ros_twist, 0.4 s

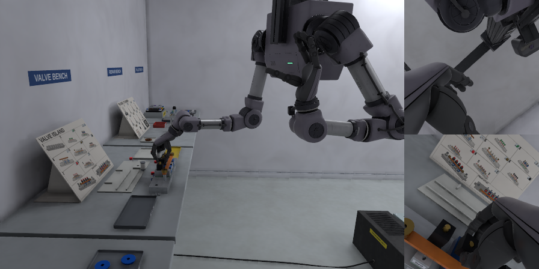R 504 -319 97, 1 1 -100, 96 -27 1, 23, tips 15 28 124, 22 65 125, 5 65 125, -12 43 56, -28 40 51. L 244 277 573, 76 -17 62, 61 -13 -78, 96, tips 15 12 123, 26 -105 124, 5 -106 125, -16 -106 122, -40 -102 103. Base. Camera 676 993 545, -27 -93 -24, -96 27 1

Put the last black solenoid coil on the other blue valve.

right_twist: {linear: {x: 0.000, y: 0.000, z: -0.022}, angular: {x: 0.00, y: 0.00, z: 0.00}}
right_gripper: {position: 0.008}
right_thumb: {thumb_x: -0.003, thumb_y: -0.040, thumb_z: 0.015}
right_index: {index_x: 0.003, index_y: 0.022, index_z: 0.005}
right_middle: {middle_x: 0.000, middle_y: 0.017, middle_z: 0.007}
right_ring: {ring_x: 0.000, ring_y: 0.000, ring_z: 0.000}
right_little: {little_x: 0.000, little_y: 0.000, little_z: 0.000}
left_twist: {linear: {x: 0.000, y: 0.000, z: 0.000}, angular: {x: 0.00, y: 0.00, z: 0.00}}
left_gripper: {position: 0.096}
left_thumb: {thumb_x: 0.000, thumb_y: 0.000, thumb_z: 0.000}
left_index: {index_x: 0.000, index_y: 0.000, index_z: 0.000}
left_middle: {middle_x: 0.000, middle_y: 0.000, middle_z: 0.000}
left_ring: {ring_x: 0.000, ring_y: 0.000, ring_z: 0.000}
left_little: {little_x: 0.000, little_y: 0.000, little_z: 0.000}
cmd_vel: {linear: {x: 0.000, y: 0.000}, angular: {z: 0.000}}
